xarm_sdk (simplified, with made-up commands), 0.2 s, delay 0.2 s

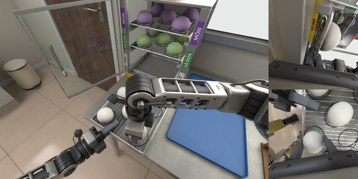R 304 3 78, 0 0 -100, 98 -20 0, 61. L 351 92 30, 72 -70 1, -2 1 100, 5. Base. Head 3 47. Camera 120 4 490, 68 4 -73, 5 -100 0
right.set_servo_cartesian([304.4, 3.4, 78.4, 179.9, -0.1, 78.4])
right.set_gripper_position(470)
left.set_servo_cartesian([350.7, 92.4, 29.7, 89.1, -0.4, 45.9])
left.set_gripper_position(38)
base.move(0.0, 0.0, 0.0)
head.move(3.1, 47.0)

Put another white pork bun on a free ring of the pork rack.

right.set_servo_cartesian([304.5, 2.5, 70.4, 179.9, 0.0, 78.3])
right.set_gripper_position(463)
left.set_servo_cartesian([350.5, 92.1, 30.9, 88.4, -0.5, 45.9])
left.set_gripper_position(0)
base.move(-0.1, 0.0, 0.0)
head.move(3.0, 47.0)
